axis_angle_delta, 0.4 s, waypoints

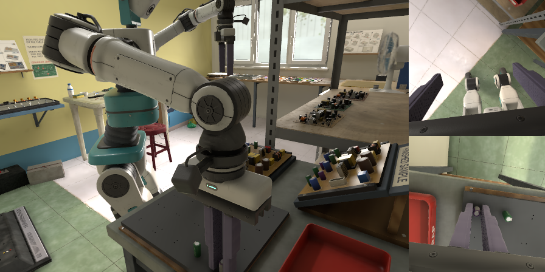R 237 -742 891, -1 0 -100, -67 75 0, 16. L 439 39 1119, 0 0 -100, 0 -100 0, 128. Base. Camera 170 -1041 1217, 14 93 -34, 99 -16 -4

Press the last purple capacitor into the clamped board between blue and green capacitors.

right position: 0.0 0.0 1.0; gripper: 0.0
base: 0.0 0.0 0.0
